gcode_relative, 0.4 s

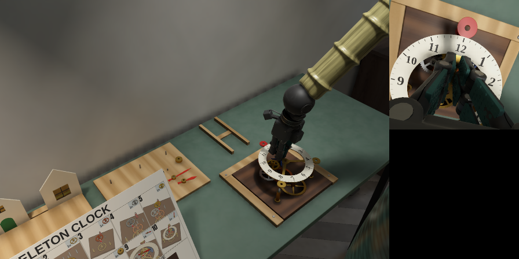R 636 -296 116, 17 1 -99, 6 -100 0, 8. Base. Camera 80 381 918, 65 -41 -64, -56 -83 -3

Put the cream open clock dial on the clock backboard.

G91 G1 X1.8 Y1.5 Z-3.4 A-0.4 B2.0 C-0.5 S7.4
